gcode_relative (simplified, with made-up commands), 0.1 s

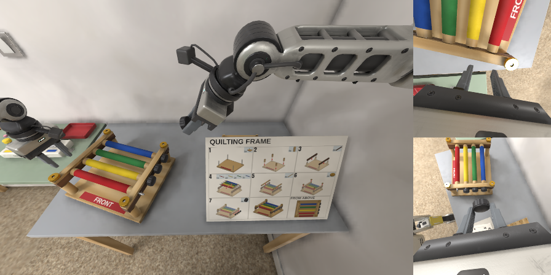R 403 40 331, 22 53 -82, 97 -15 17, 35. L 435 521 142, 0 0 -100, -96 29 0, 40. Base. Head 0 45. Camera 121 0 563, 71 0 -71, 0 -100 0

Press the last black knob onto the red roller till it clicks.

T1 G91 G1 X-15.3 Y22.2 Z1.2 A4.4 B3.2 C-1.5 S0.0
T2 G91 G1 X-0.4 Y0.8 Z-3.7
